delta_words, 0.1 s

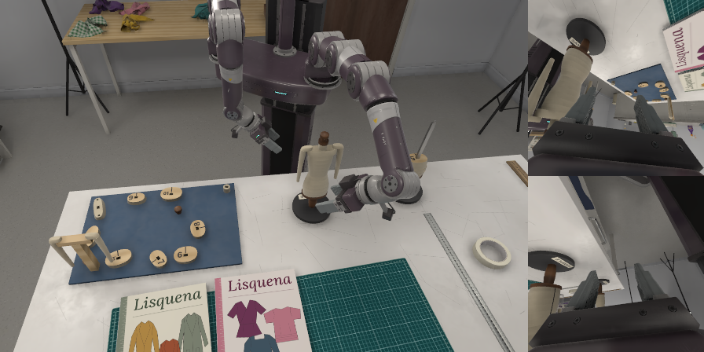R 53 852 962, 67 74 6, -9 0 100, 63. L 184 721 586, -53 74 41, -62 0 -79, 69. Base. Camera 975, 1 73 68, 100 -1 0

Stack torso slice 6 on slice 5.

R left 1 down 1 near 1 L left 1 near 1 B525449500
